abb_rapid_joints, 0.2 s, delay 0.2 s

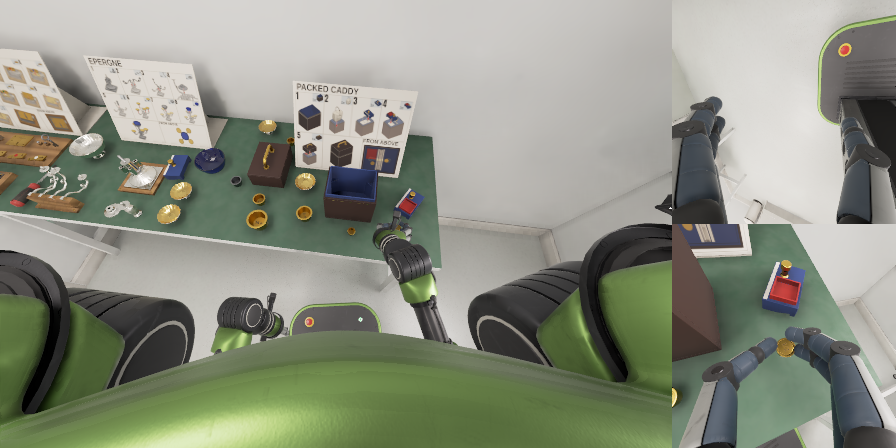R joints -17 -35 143 0 -59 109, 394 -215 875, 61 -45 -65, -41 -88 23, 13, tips 0 -16 145, 12 10 145, -12 18 147. L joints -9 -53 141 20 -95 90, 116 225 754, -4 35 -93, -21 -92 -34, 126, tips 0 75 145, 12 -74 147, -12 -74 147. Torso joints 549. Base. Head -3 64. Camera 91 -3 1534, 44 -2 -90, -4 -100 0
T_ROB_R: MoveAbsJ [-16.8,-34.5,143.2,-0.2,-58.5,108.6], vmax, fine, tool0;
T_ROB_R: g_MoveTo 12.6;
T_ROB_R: Set_thumb [0.0,-16.0,144.9];
T_ROB_R: Set_index [11.5,9.8,145.0];
T_ROB_R: Set_middle [-11.5,17.6,147.0];
T_ROB_L: MoveAbsJ [-9.1,-53.4,141.2,20.1,-94.6,89.9], vmax, fine, tool0;
T_ROB_L: g_MoveTo 126.1;
T_ROB_L: Set_thumb [0.0,75.2,145.4];
T_ROB_L: Set_index [11.5,-74.1,146.5];
T_ROB_L: Set_middle [-11.5,-74.1,146.5];
Set_torso [549.2];
Set_base [0.0,0.0,0.0];
Set_head [-2.5,64.0];

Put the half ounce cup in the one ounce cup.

T_ROB_R: MoveAbsJ [-22.7,-31.9,141.5,11.3,-60.5,94.5], vmax, fine, tool0;
T_ROB_R: g_MoveTo 0.5;
T_ROB_R: Set_thumb [0.0,-12.7,143.8];
T_ROB_R: Set_index [11.5,10.2,145.4];
T_ROB_R: Set_middle [-11.5,12.1,145.3];
